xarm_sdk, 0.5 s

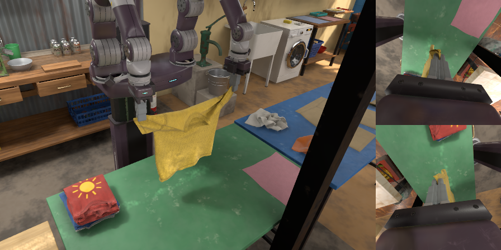R 388 -218 1239, 1 0 -100, -98 17 0, 3. L 389 211 1242, 1 0 -100, 99 17 1, 3. Base. Camera 1072 -572 1709, -65 53 -55, 60 80 6
right.set_servo_cartesian([387.6, -217.5, 1238.9, -179.7, 0.2, -100.0])
right.set_gripper_position(27)
left.set_servo_cartesian([388.9, 210.8, 1242.5, 179.6, -0.1, 99.8])
left.set_gripper_position(28)
base.move(0.0, 0.0, 0.0)

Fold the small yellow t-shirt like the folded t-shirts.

right.set_servo_cartesian([387.0, -217.2, 1269.6, -179.7, 0.2, -99.9])
right.set_gripper_position(0)
left.set_servo_cartesian([389.1, 210.2, 1273.2, 179.7, -0.1, 99.6])
left.set_gripper_position(0)
